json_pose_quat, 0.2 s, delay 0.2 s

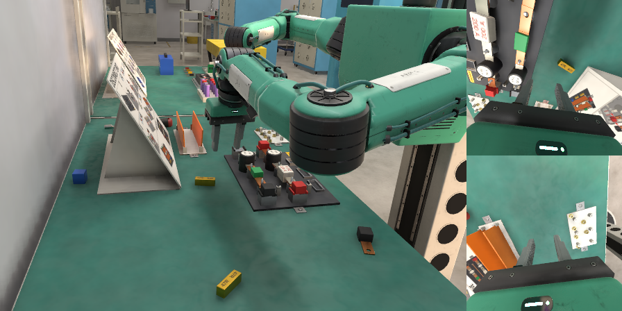R 382 -386 907, 0 0 -100, -99 11 0, 40. L 490 -38 897, 3 -24 -97, 99 13 0, 47. Base. Camera 693 830 1229, -23 -90 -38, -97 23 4
{"right": {"position": [0.382, -0.386, 0.907], "rotation": [0.001, 0.668, -0.744, 0.000], "gripper": 0.040}, "left": {"position": [0.490, -0.038, 0.897], "rotation": [0.089, 0.653, 0.748, -0.080], "gripper": 0.047}, "base": [0.000, 0.000, 0.000]}

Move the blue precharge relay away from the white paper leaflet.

{"left": {"position": [0.581, 0.038, 0.894], "rotation": [0.173, 0.606, 0.764, -0.136]}}
